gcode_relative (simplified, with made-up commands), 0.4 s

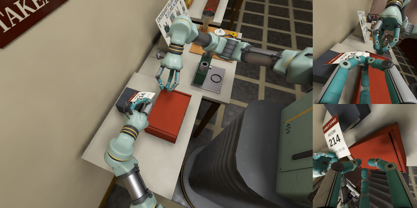R 518 -116 969, -4 57 -82, -84 -47 -29, 19, tips 0 -18 147, 15 8 146, -15 9 146. L 561 -8 974, 12 -96 -24, -65 -26 72, 0, tips 0 8 146, 7 -2 146, -7 -4 147. Base. Camera 376 258 1503, 23 -45 -86, -90 -44 -2

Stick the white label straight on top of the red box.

T1 G91 G1 X-0.2 Y3.2 Z-1.1 A0.0 B0.0 C0.0 S19.2
T2 G91 G1 X-73.8 Y-8.8 Z0.7 A-0.4 B6.5 C-0.3 S0.0
